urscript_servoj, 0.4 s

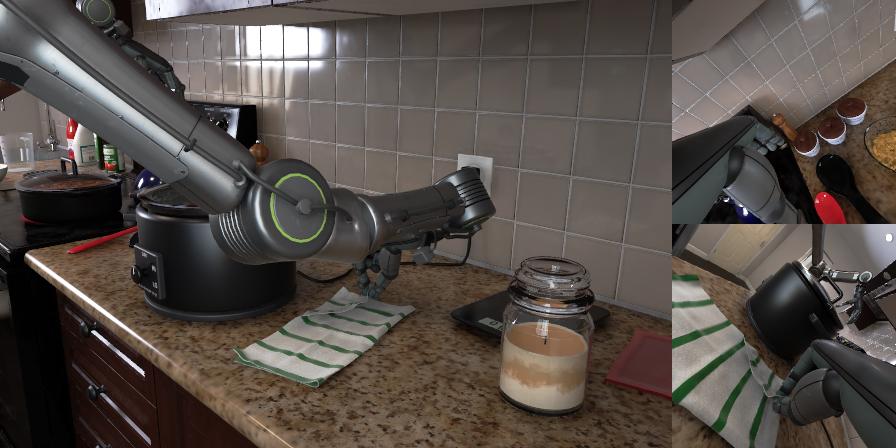R joints 41 18 48 71 -93 -113, 710 -200 40, 20 32 -93, -33 91 25, 0, tips 18 46 149, 20 62 150, 8 52 76, -12 49 68, -25 48 62. L joints 34 52 99 48 -91 16, 689 496 307, 0 0 -100, -100 0 0, 114, tips 18 13 147, 25 -124 148, 5 -124 149, -15 -125 145, -33 -123 122. Torso joints 928. Camera 37 -846 403, 66 71 -26, 73 -68 0
servoj([0.7202, 0.3091, 0.8447, 1.2449, -1.6161, -1.9762]) # right
rq_move(255) # right
set_thumb([0.018, 0.046, 0.149]) # right
set_index([0.020, 0.062, 0.150]) # right
set_middle([0.008, 0.052, 0.076]) # right
set_ring([-0.012, 0.049, 0.068]) # right
set_little([-0.025, 0.048, 0.062]) # right
servoj([0.5860, 0.9044, 1.7199, 0.8403, -1.5886, 0.2757]) # left
rq_move(0) # left
set_thumb([0.018, 0.013, 0.147]) # left
set_index([0.025, -0.124, 0.148]) # left
set_middle([0.005, -0.124, 0.149]) # left
set_ring([-0.015, -0.125, 0.145]) # left
set_little([-0.033, -0.123, 0.122]) # left
set_torso([0.928])

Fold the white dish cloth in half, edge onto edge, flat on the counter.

servoj([0.6920, 0.2440, 1.0829, 1.0194, -1.5934, -1.5264]) # right
set_thumb([0.020, 0.066, 0.142]) # right
set_index([0.023, 0.045, 0.143]) # right
set_middle([0.008, 0.053, 0.075]) # right
set_ring([-0.012, 0.051, 0.067]) # right
set_little([-0.025, 0.049, 0.061]) # right
servoj([0.5867, 0.9032, 1.7188, 0.8386, -1.5887, 0.2747]) # left
